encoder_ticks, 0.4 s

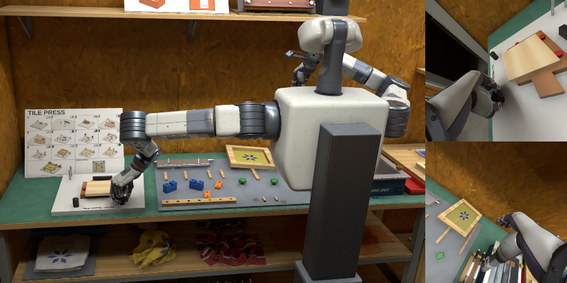R joints 91 33 -67 97 -119 94 -123, 610 -127 406, 0 0 -100, 100 0 0, 96, tips 15 -12 123, 21 106 124, 4 106 125, -13 107 122, -28 104 102. L joints 64 74 -98 87 51 -80 132, 415 606 41, -1 2 -100, 25 -97 -3, 12, tips 13 -31 124, 24 -58 125, 5 -58 125, -10 -43 56, -22 -42 51. Torso joints 822. Base. Camera -1133 538 869, 92 -16 -36, -16 -99 4
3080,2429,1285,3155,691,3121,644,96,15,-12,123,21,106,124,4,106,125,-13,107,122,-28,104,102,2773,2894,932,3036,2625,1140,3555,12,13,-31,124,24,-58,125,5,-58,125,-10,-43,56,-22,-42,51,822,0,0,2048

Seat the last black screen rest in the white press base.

3082,2419,1281,3143,688,3121,642,96,15,-12,123,21,106,124,4,106,125,-13,107,122,-28,104,102,2760,2878,929,3010,2629,1157,3553,0,19,-64,110,21,-43,119,5,-41,117,-10,-43,56,-22,-42,51,821,0,0,2048
